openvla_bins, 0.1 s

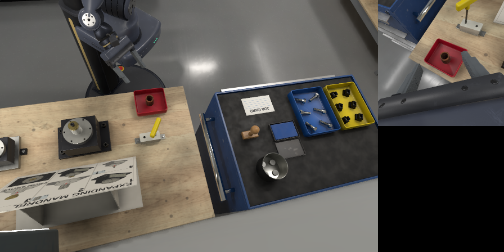R -206 -202 893, 51 68 52, -57 72 -39, 80. Base. Camera 936, 14 -37 -92

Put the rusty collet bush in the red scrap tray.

done
